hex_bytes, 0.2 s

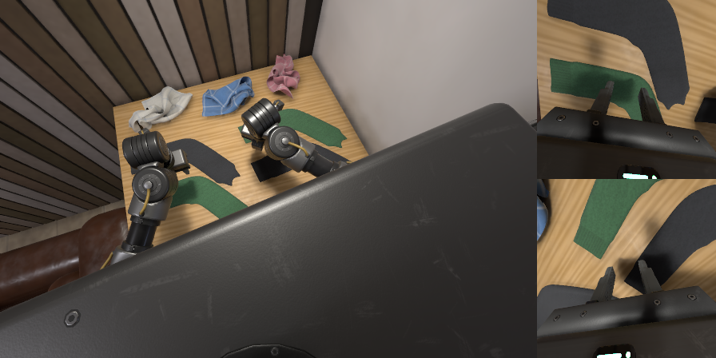R -20 673 400, -1 97 25, 94 9 -33, 42. L -279 663 288, -5 99 16, 94 -1 33, 44. Base. Head -24 68. Camera 1572, 0 93 38, 100 0 0

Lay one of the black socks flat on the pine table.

7207207EA7A57EA8A39E593A68384480984E816991800800800800800
